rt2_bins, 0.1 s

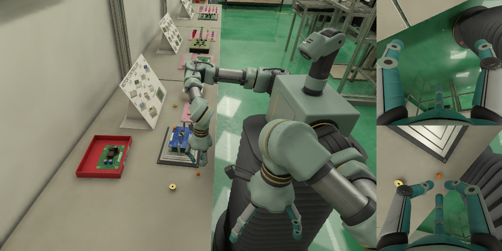R 398 -9 90, 0 0 -100, -99 16 0, 26, tips 0 -21 147, 18 10 146, -18 11 146. L 299 398 310, 0 0 -100, 0 -100 0, 142, tips 0 82 147, 71 -41 147, -71 -41 147. Base. Camera 492 703 823, -5 -79 -61, -100 5 1

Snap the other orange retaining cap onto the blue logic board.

0 127 128 124 128 128 128 208 128 128 128 128 128 128 128 128 128 128 128 128 128 128 128 0 128 128 128 128 128 128 128 128 128 128 128 128
